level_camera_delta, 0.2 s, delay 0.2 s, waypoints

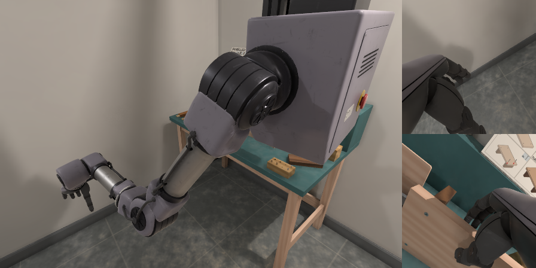R 316 505 1199, 10 99 8, 76 -13 64, 44, tips 15 18 124, 23 76 125, 5 76 125, -13 76 121, -34 76 109. L -475 580 580, 0 100 0, 70 0 -72, 96, tips 15 12 123, 26 -105 124, 5 -106 125, -16 -106 122, -40 -102 103. Base. Camera 669, -2 47 88, 100 4 0

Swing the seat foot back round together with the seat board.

R498459506499485505500t500500500i500501500m500499500r500500500l500500500 L500500500 B500500500
